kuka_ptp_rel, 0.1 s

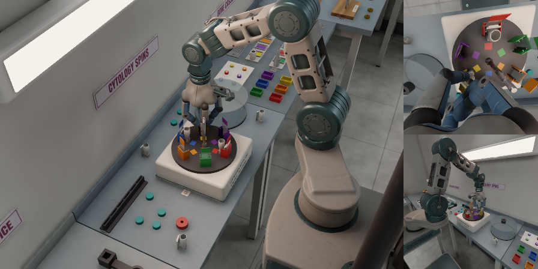R joints 63 -61 17 113 2 51 -41, 483 -161 140, -2 -2 -100, 78 63 -3, 14, tips 0 -17 158, -23 0 96, 0 16 158, 16 0 128. Torso joints 588. Base. Camera 25 736 1055, 33 -64 -69, -89 -45 -1

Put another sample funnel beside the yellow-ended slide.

GRIP(34.6)
SET_thumb({thumb_x 0.0, thumb_y -8.9, thumb_z -0.2})
SET_middle({middle_x 0.0, middle_y 9.3, middle_z 1.9})
